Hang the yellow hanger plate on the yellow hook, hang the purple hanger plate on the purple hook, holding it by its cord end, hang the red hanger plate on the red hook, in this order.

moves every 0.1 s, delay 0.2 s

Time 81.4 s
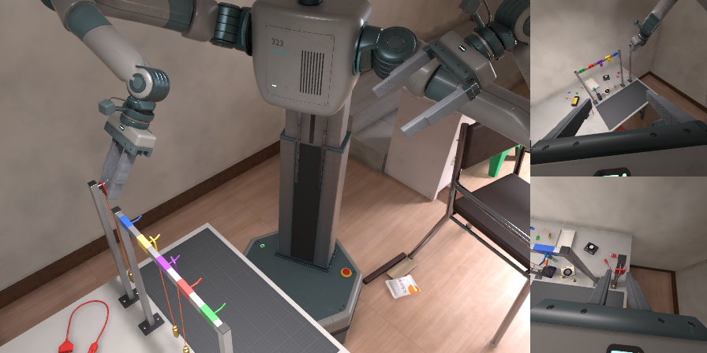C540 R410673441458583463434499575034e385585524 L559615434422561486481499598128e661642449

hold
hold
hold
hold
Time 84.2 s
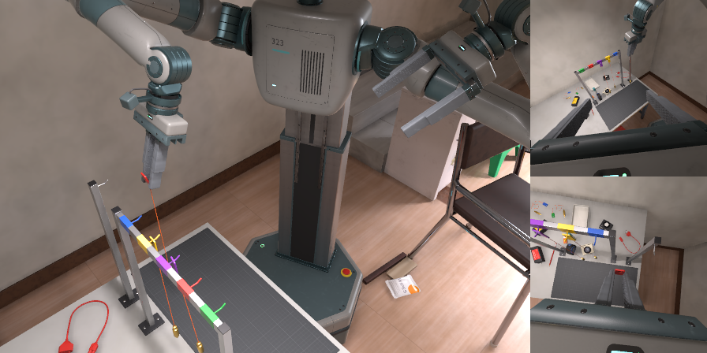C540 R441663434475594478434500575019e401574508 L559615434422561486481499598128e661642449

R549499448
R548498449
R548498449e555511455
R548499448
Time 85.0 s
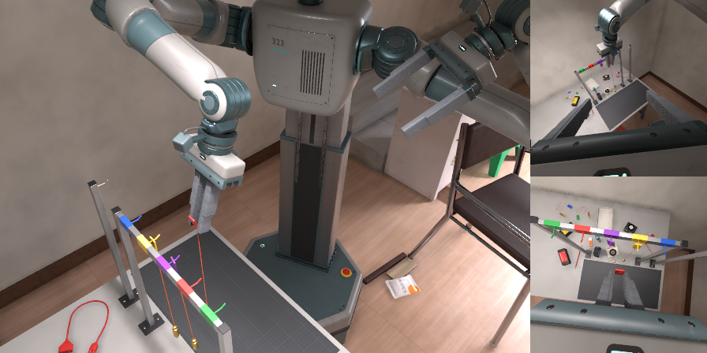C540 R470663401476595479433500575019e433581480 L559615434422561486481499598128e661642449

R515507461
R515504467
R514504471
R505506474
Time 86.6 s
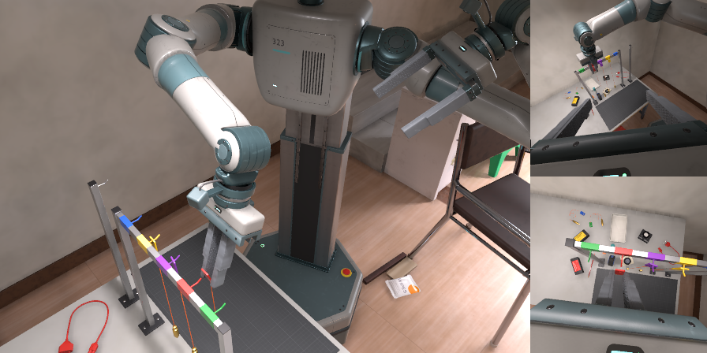C540 R475669378476595478433501574019e450595468 L559615434422561486481499598128e660642449

R499498502
hold
hold
hold
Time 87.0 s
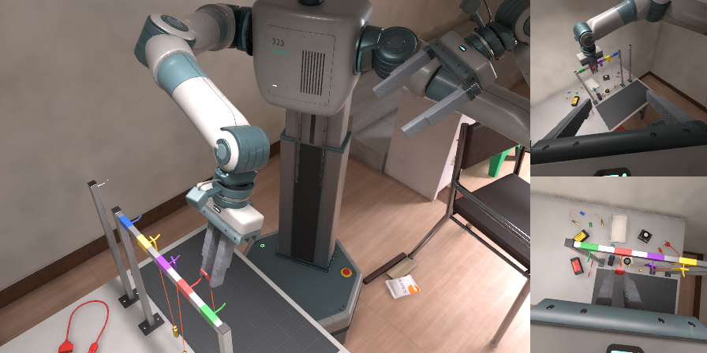C540 R475669378476595478433501575019e450595468 L559615434422561486481499598128e660642449

hold
hold
hold
hold
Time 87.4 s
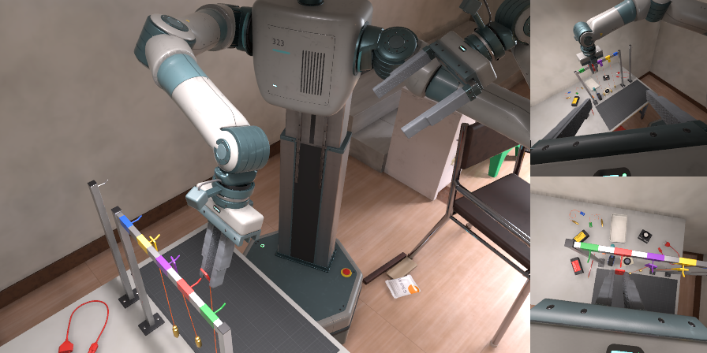C540 R475669378476595478433501575019e450595468 L559615434422561486481499598128e660642449

hold
hold
hold
hold
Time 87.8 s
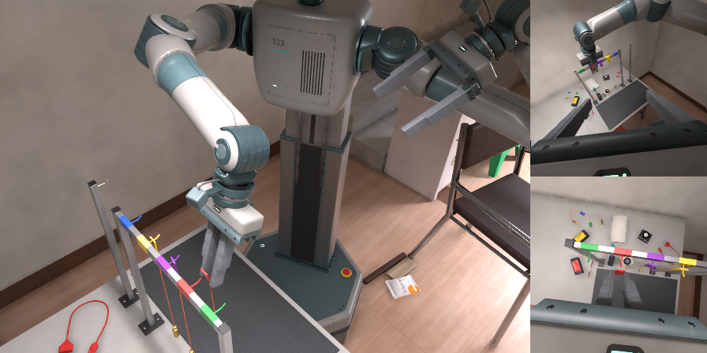C540 R475669378476595478433501575019e450595468 L559615434422561486481499598128e660642449

hold
hold
hold
hold
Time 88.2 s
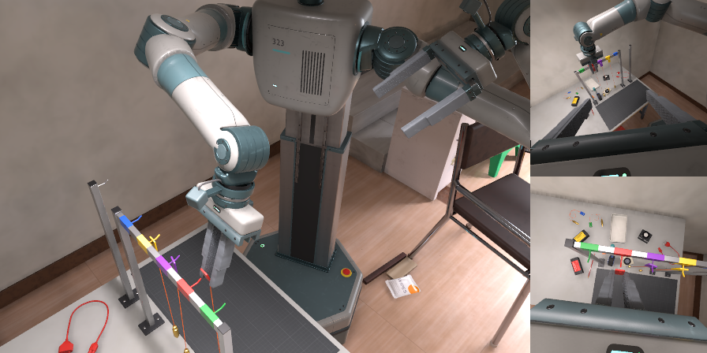C540 R475669378476595478433501575019e450595468 L559615434422561486481499598128e660642449

hold
hold
hold
hold
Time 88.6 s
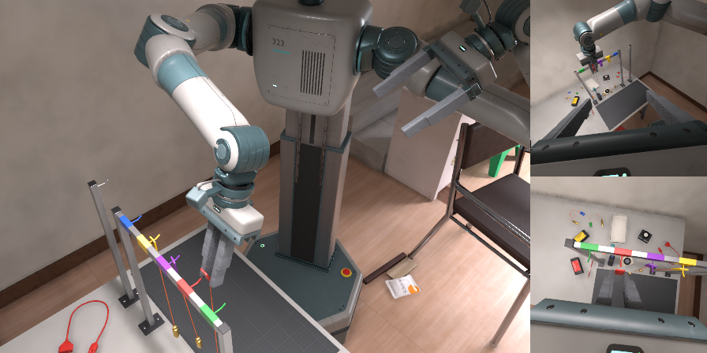C540 R475669378476595478433501575019e450595468 L559615434422561486481499598128e660642449

hold
hold
hold
hold
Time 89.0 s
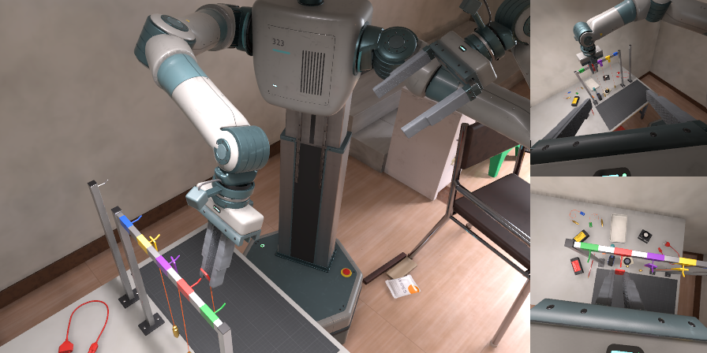C540 R475669378476595478433501575019e450595468 L559615434422561486481499598128e660642449

hold
hold
hold
hold
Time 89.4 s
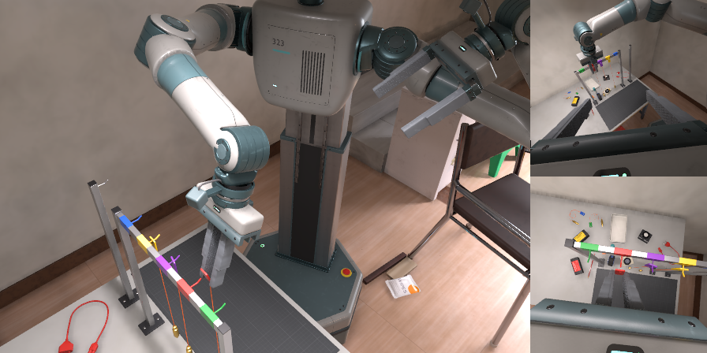C540 R475669378476595478433501575019e450595468 L559615434422561486481499598128e660642449

hold
hold
hold
hold
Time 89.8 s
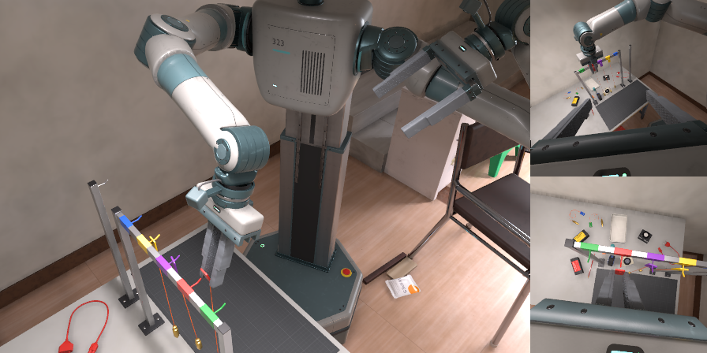C540 R475669378476595478433501575019e450595468 L559615434422561486481499598128e660642449

hold
hold
hold
hold
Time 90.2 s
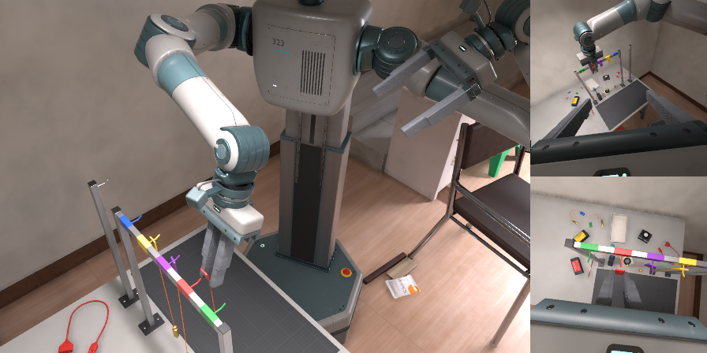C540 R475669378476595478433501575019e450595468 L559615434422561486481499598128e660642449

hold
hold
hold
hold
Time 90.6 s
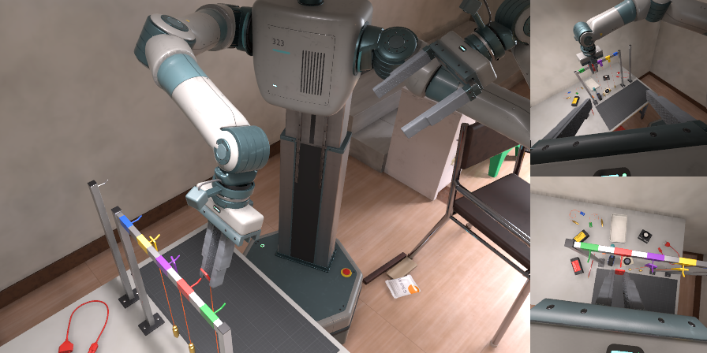C540 R475669378476595478433501575019e450595468 L559615434422561486481499598128e660642449

hold
hold
hold
hold
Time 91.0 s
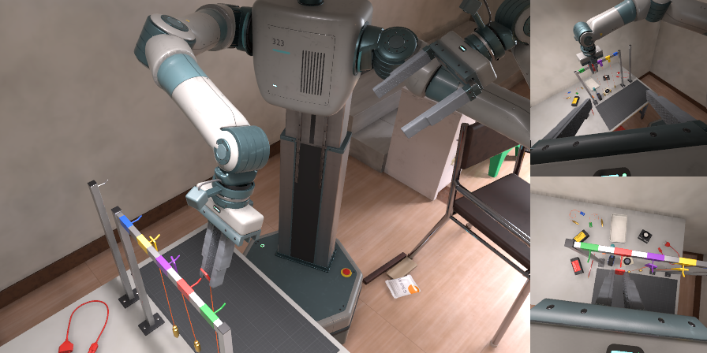C540 R475669378476595478433501575019e450595468 L559615434422561486481499598128e660642449

hold
hold
hold
hold
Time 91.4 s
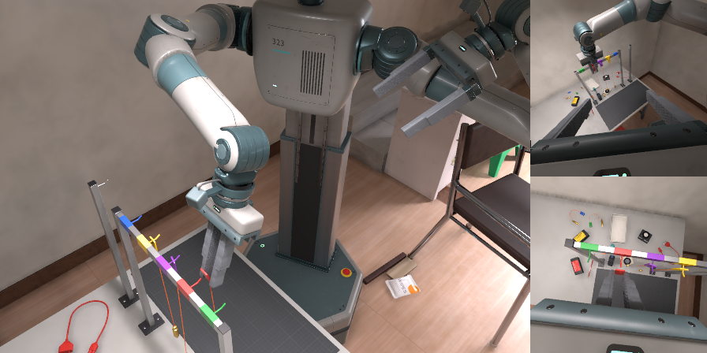C540 R475669378476595478433501575019e450595468 L559615434422561486481499598128e660642449

hold
hold
hold
hold
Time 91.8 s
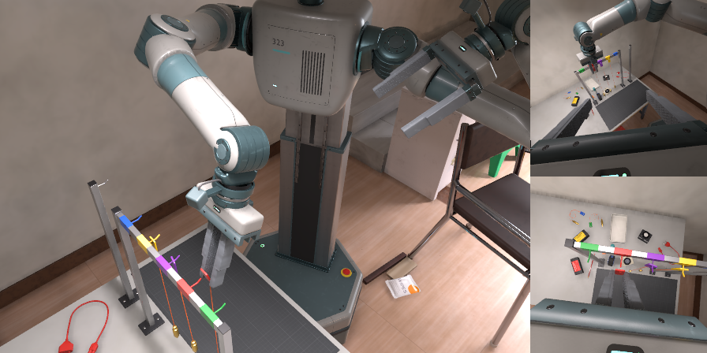C540 R475669378476595478433501575019e450595468 L559615434422561486481499598128e660642449

hold
R498501501500501501500
R496503500
R495504499
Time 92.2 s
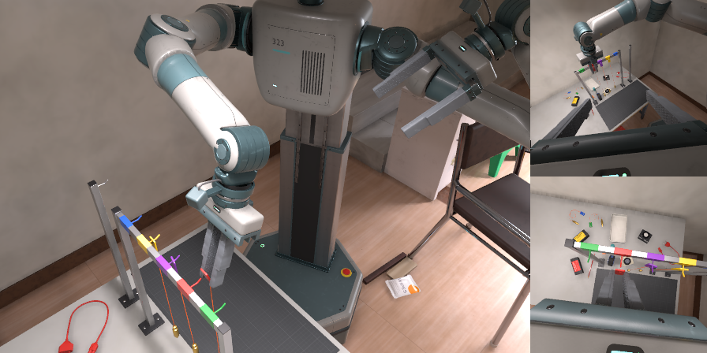C540 R475669378476595478433501575019e450595468 L559615434422561486481499598128e660642449

R494504498
R493504498
R493504497
R493503497
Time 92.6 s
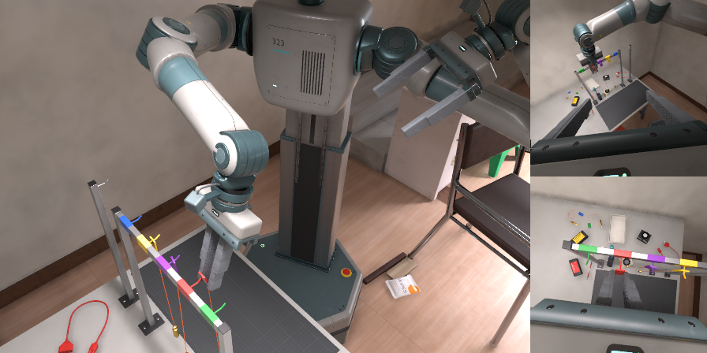C540 R473671377475594478434500575019e451597468 L559615434422561486481499598128e660642449

R493502497
R493501496
R493500497
R495499498
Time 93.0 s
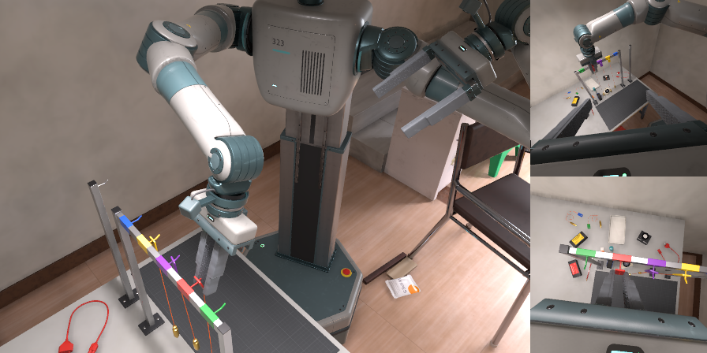C540 R471672376475594478434500575019e451598467 L559615434422561486481499598128e660642449

hold
hold
hold
hold
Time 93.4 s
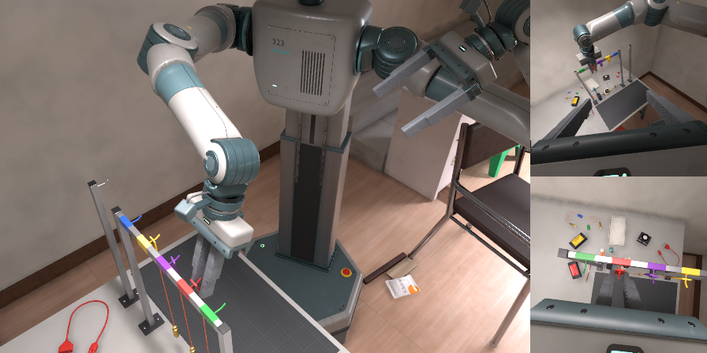C540 R470672375475594478434500575019e451599467 L559615434422561486481499598128e660642449

hold
hold
hold
hold
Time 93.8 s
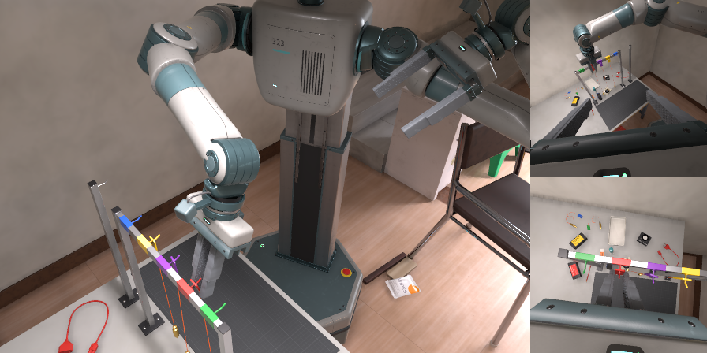C540 R470672375475594478434500575019e451599467 L559615434422561486481499598128e660642449

hold
hold
hold
hold
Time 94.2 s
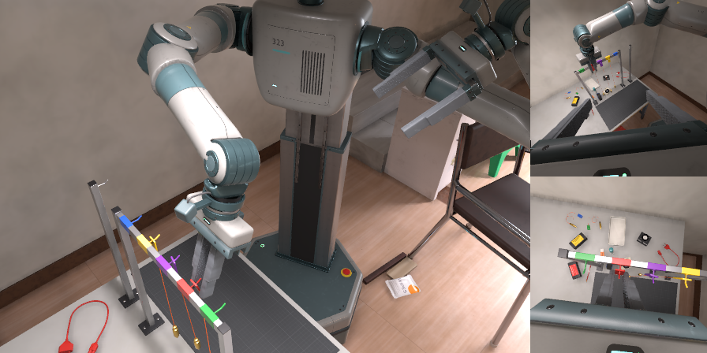C540 R470672375475594478434500575019e451599467 L559615434422561486481499598128e660642449

hold
hold
hold
hold
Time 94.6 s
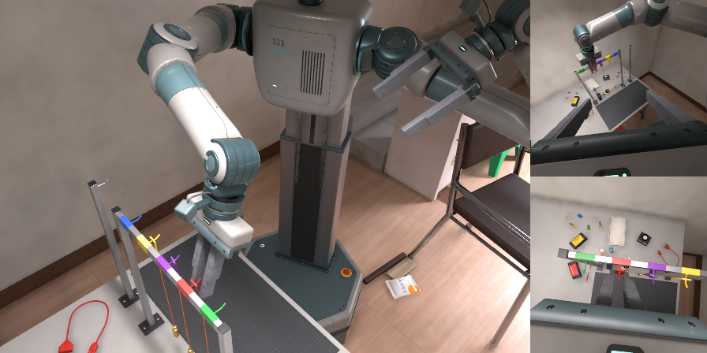C540 R470672375475594478434500575019e451599467 L559615434422561486481499598128e660642449

hold
hold
hold
hold
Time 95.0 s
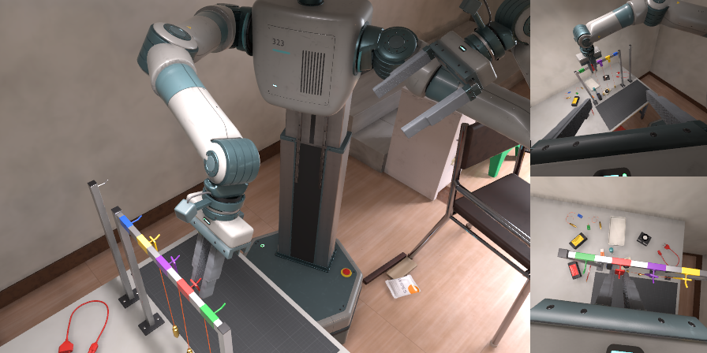C540 R470672375475594478434500575019e451599467 L559615434422561486481499598128e660642449

hold
hold
hold
hold
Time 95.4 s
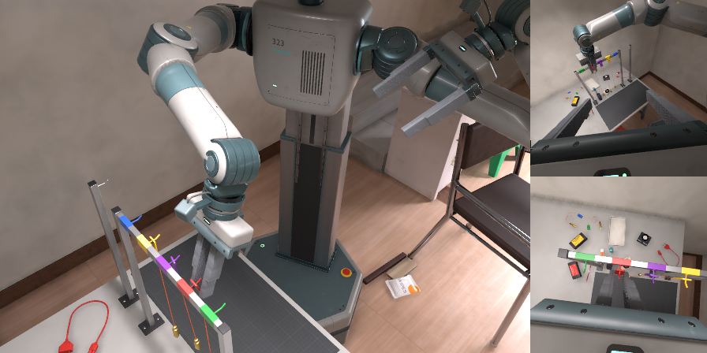C540 R470672375475594478434500575019e451599467 L559615434422561486481499598128e660642449

hold
hold
hold
hold
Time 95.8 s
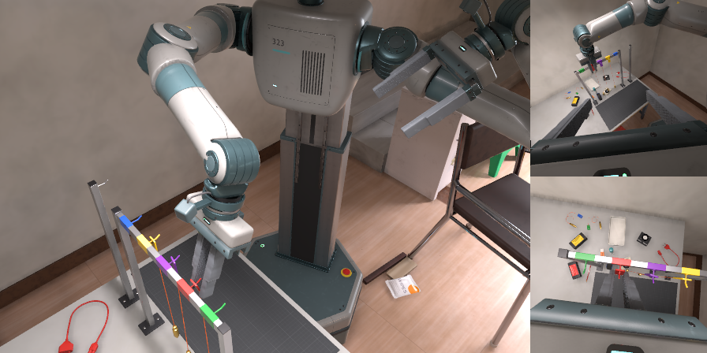C540 R470672375475594478434500575019e451599467 L559615434422561486481499598128e660642449

hold
R499499502500500500513
hold
hold
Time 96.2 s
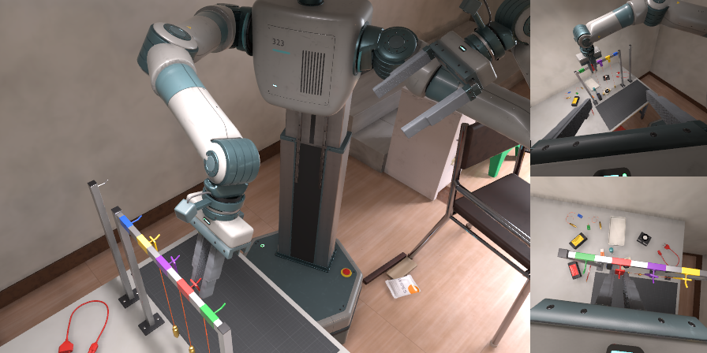C540 R470672375475594478434500575030e451599467 L559615434422561486481499598128e660642449

hold
hold
hold
R505497508
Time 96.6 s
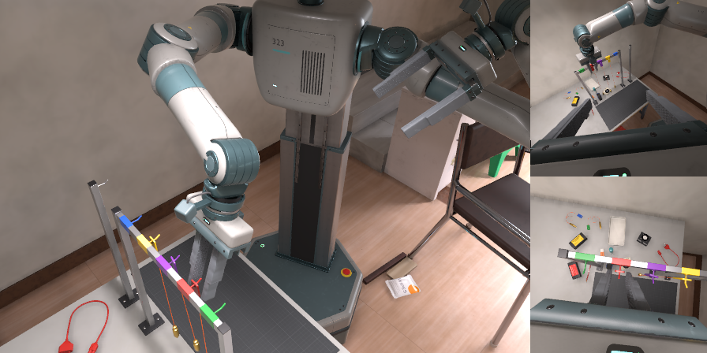C540 R470672375475594478434500575032e451599467 L559615434422561486481499598128e660642449

R512496515500500500540
R520492528500500500540
R525488540500500500540e490474511
R523484553500500499540e483466516
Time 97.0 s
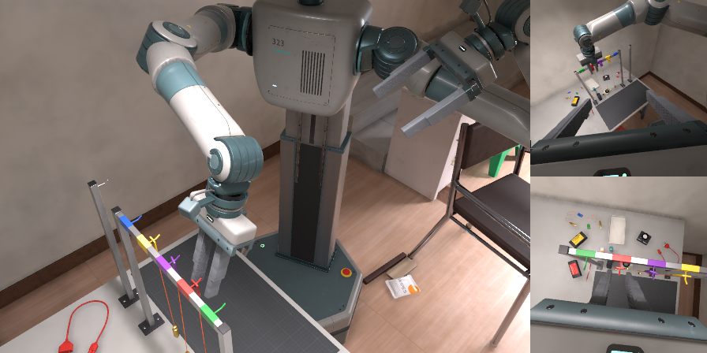C540 R473671378475594478434500575032e450597468 L559615434422561486481499598128e660642449

R518481562500500499540
R508480567500500499534
R502481566
R499484556
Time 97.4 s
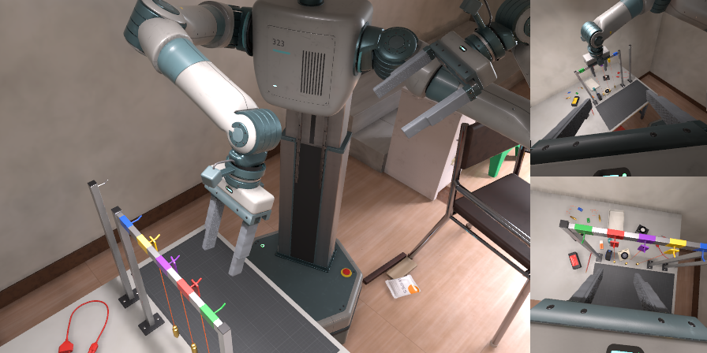C540 R480666394475594477434501575080e443585474 L559615434422561486481499598128e660642449

R498488543
R499492527502501500500
R499496515
hold
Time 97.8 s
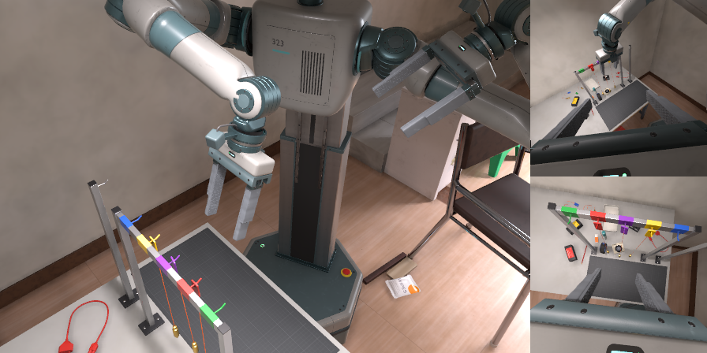C540 R479662408476594477434501575080e436577481 L559615434422561486481499598128e660642449

R499499504
hold
hold
hold
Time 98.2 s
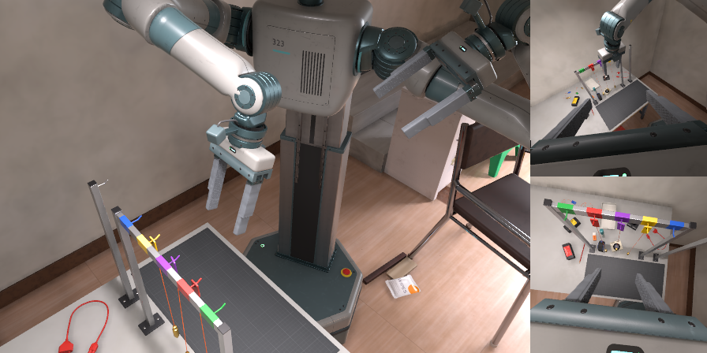C540 R480662410475595479434500575080e436577481 L559615434422561486481499598128e660642449

hold
hold
hold
hold
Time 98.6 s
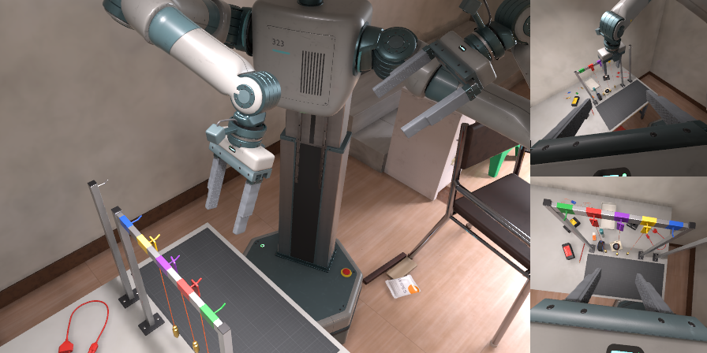C540 R479662410475595479434500575080e436577481 L559615434422561486481499598128e660642449

hold
hold
hold
hold
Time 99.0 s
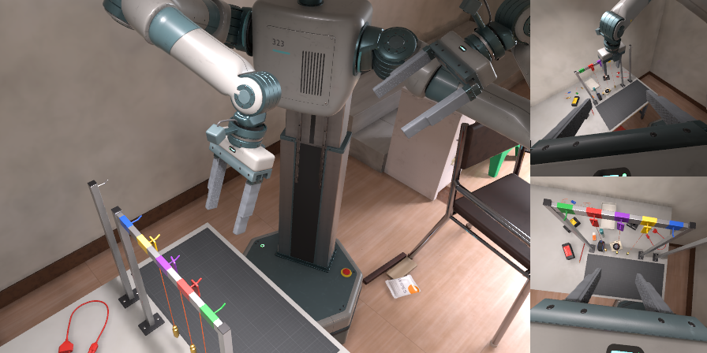C540 R479662410475595479434500575080e436577481 L559615434422561486481499598128e660642449

hold
hold
hold
hold
